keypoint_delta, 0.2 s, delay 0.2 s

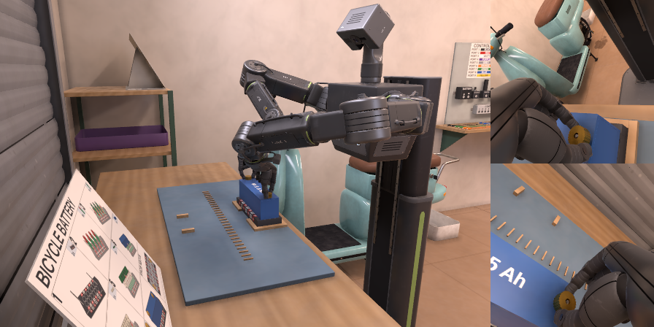R 7 347 1141, 0 100 0, -98 0 -18, 10, tips 11 24 105, 13 54 106, 6 37 53, -8 35 48, -18 34 44. L 63 348 970, 0 100 1, -47 1 -88, 9, tips 14 -25 104, 12 -56 106, 6 -37 54, -8 -33 50, -18 -33 45. Base. Camera 461, 0 26 97, 100 1 0

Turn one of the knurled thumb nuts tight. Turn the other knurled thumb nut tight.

R500500499499500522502501485t501495500i500507500m500499503r500500502l501500501 L500501502516499485486499507t500506500i500495500m500500503r500500501l500500501 B500500500
